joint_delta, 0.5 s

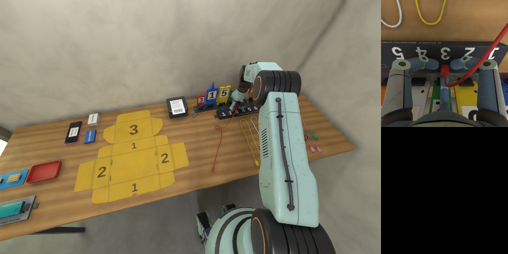R joints 21 59 57 4 57 -83, 593 -243 820, -1 0 -100, 50 87 0, 26, tips 0 -21 132, 18 11 133, -19 11 132. Torso joints 270. Base. Camera 43 192 1509, 56 -14 -82, -24 -97 0

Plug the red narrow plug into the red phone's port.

R496415577498511510501t500499500i500500500m499500500 B500500500
